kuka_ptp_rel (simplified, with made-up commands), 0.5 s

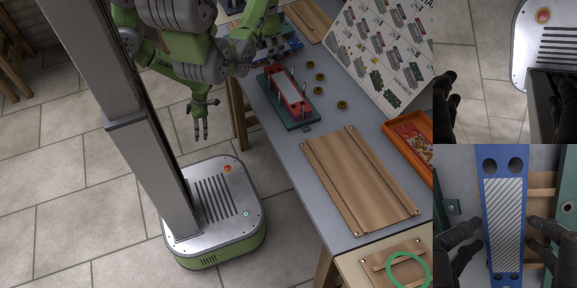R joints -49 12 29 64 131 132 91, 393 163 827, 0 0 -100, 1 100 0, 63, tips 19 -40 146, 18 40 146, -18 40 146, -18 -40 146. L joints -17 -34 2 78 17 -74 129, 66 215 525, -24 12 -96, -2 -99 -12, 126, tips 18 74 147, 18 -74 147, -18 -74 147, -18 74 147. Torso joints 718. Base. Camera 21 -769 1601, 7 62 -78, 94 -30 -15

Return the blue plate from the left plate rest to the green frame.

R: GRIP(40.7)
R: SET_thumb({thumb_x 0.0, thumb_y 12.2, thumb_z -1.2})
R: SET_index({index_x 0.0, index_y -15.1, index_z -1.8})
R: SET_middle({middle_x 0.0, middle_y -15.9, middle_z -1.8})
R: SET_ring({ring_x 0.0, ring_y 15.7, ring_z -1.8})
